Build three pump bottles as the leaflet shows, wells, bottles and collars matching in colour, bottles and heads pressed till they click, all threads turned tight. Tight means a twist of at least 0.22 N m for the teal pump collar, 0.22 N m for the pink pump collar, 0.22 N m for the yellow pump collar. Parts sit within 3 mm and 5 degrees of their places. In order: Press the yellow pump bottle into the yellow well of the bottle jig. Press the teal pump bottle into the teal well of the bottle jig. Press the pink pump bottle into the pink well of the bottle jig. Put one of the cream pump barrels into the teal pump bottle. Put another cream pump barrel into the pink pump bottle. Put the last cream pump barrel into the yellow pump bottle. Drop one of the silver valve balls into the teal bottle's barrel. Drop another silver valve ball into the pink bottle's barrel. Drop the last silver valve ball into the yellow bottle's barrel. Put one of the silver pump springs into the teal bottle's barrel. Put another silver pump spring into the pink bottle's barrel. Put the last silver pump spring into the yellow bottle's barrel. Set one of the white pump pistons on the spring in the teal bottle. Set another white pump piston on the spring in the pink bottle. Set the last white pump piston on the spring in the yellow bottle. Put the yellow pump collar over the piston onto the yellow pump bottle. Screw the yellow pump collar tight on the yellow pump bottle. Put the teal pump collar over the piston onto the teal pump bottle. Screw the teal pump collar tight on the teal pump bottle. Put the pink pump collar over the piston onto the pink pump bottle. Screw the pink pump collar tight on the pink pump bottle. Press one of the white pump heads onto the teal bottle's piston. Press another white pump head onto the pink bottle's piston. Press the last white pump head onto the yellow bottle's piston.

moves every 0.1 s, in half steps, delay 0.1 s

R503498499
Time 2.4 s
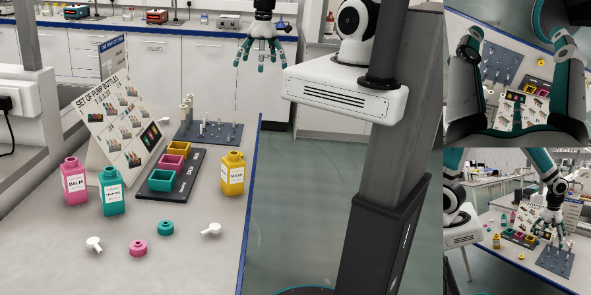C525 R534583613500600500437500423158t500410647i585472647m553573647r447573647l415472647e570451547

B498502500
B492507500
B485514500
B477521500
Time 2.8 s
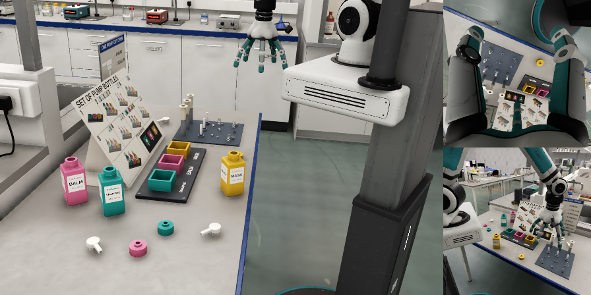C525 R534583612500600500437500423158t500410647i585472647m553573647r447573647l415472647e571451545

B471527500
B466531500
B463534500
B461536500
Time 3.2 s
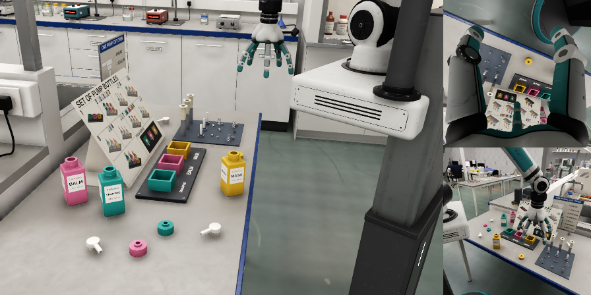C525 R537583594500600500437500423158t500410647i585472647m553573647r447573647l415472647e573451529

B461537500
B462535501
B464533501
B468529500
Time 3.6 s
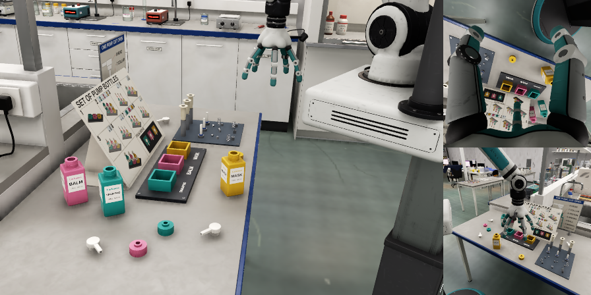C525 R540583568500600500437500422158t500410647i585472647m553573647r447573647l415472647e576451506

B474524500
B481518500
B488511500
B495505500
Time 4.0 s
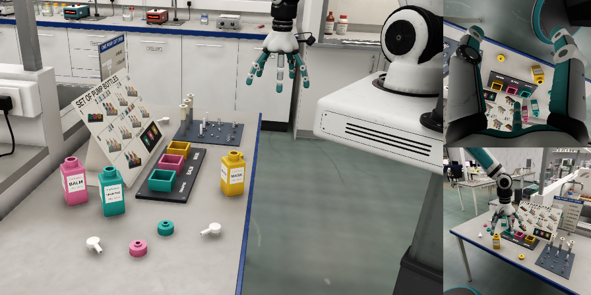C525 R542583553500600500437500423158t500410647i585472647m553573647r447573647l415472647e578451490

hold
hold
hold
R502498496
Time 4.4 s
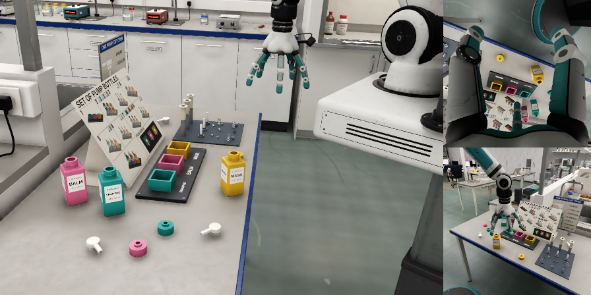C525 R542583553500600500437500423158t500410647i585472647m553573647r447573647l415472647e579451488

hold
hold
hold
R496504491t500502500i498501500m499499500r501499500l502501500
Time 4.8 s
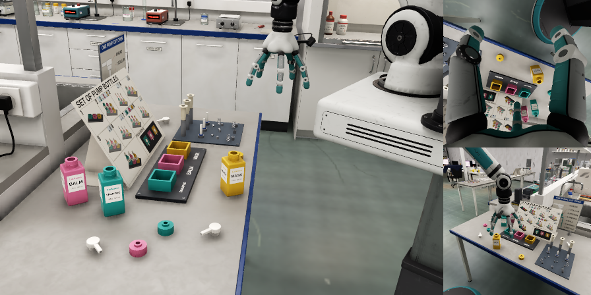C525 R542583553500600500437500423158t500410647i585472647m553573647r447573647l415472647e579451488

R489510483t500505500i495502500m497496500r503496500l505502500
R486512479t500508500i492503500m495493500r505493500l508503500
R485512481t500510500i491503500m494492500r506492500l509503500
R485512481t500510500i491503500m494492500r506492500l509503500
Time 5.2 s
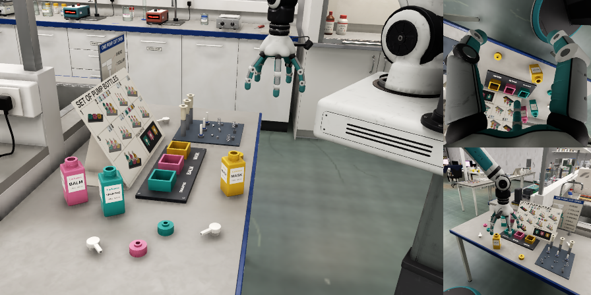C525 R540585550500600500437500423153t500416647i580474647m550568647r450568647l420474647e577451488

R486512479t500507500i491503500m494492500r506492500l509503500
R486512479t500505500i490503500m494491500r506491500l510503500
R485512481t500505500i490503500m494491500r506491500l510503500
R485512481t500506500i490503500m494491500r506491500l510503500
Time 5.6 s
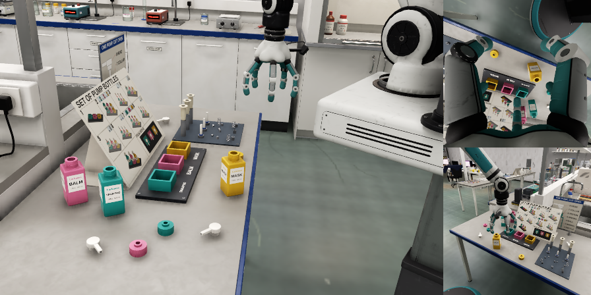C525 R536588546500600500437500422129t500426647i568478647m542558647r458558647l432478647e575452488

R486512479t500507500i490503500m494491500r506491500l510503500
R488512480t500508500i489503500m493491500r507491500l511503500
R487512482t500508500i489503500m493491500r507491500l511504500
R485512481t500509500i489504500m493491500r507491500l511504500
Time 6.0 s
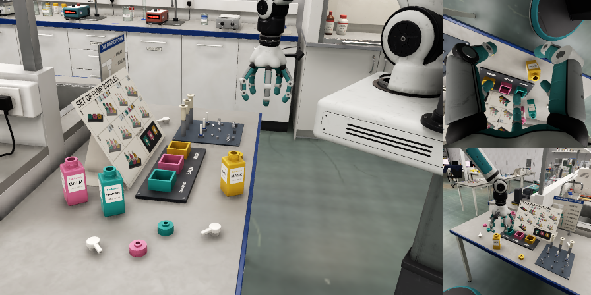C525 R532591542500600500437500423105t500435647i556482647m534547647r466547647l444482647e573452487

R485512481t500509500i489504500m493491500r507491500l511504500
R485510481500498500500t500509500i489504500m493491500r507491500l511503500
R488510480t500509500i489504500m493490500r507490500l511503500
R488512480t500510500i489504500m493490500r507490500l511504500
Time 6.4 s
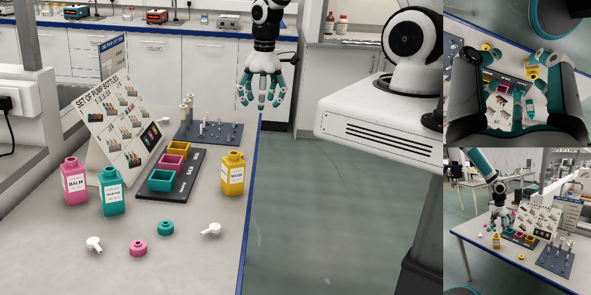C525 R529594537501600500437500422080t500446647i543486647m526536647r474536647l457486647e570453487

R487514482t500510500i494502500m497495500r503495500l506502500
R487514482t500511499i494502499m497495499r503495499l506502499
R485512481t500511499
R487512482t500504499i494502498m496495498r504495498l505502498
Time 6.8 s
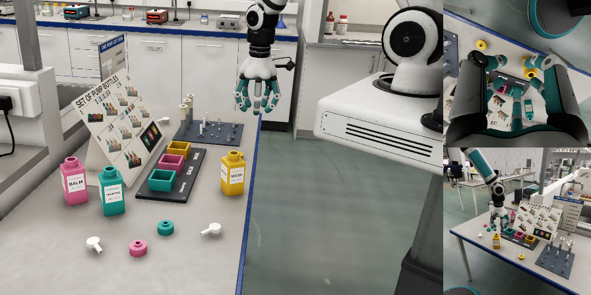C525 R525597533501600500437500422058t500458647i533489647m521528647r479528647l467489647e567454487

R487512482t500512496i480506492m487483492r513483492l520506492
R487514482t500501500i500500501m500500501r500500501l500500501
R487514482t500502501i505498502m503505502r497505502
R487514482
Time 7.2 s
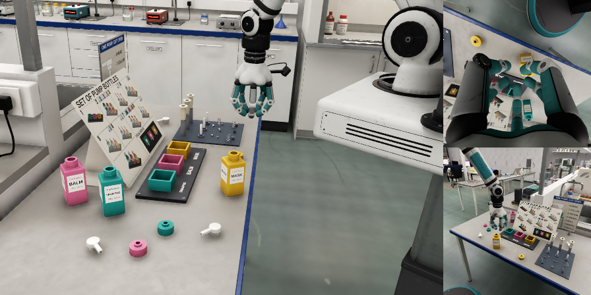C525 R521601529501600500437500422038t500468645i523492644m514520644r486520644l476492644e564455487

R487514482m503504501r497504501l496499501
R487514482
R489514483499498502500
R489516483
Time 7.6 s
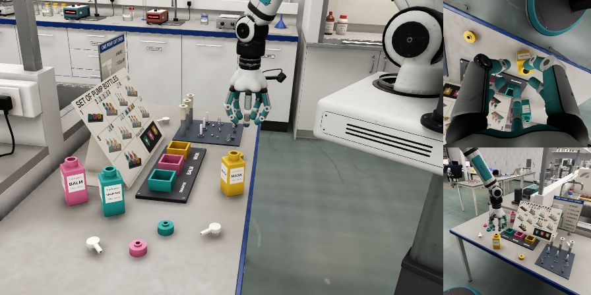C525 R518605525501600500438500422048t500468646i530490646m519526646r481526646l470490647e561457487

R489516483
R488516484
R488516484
R488518484
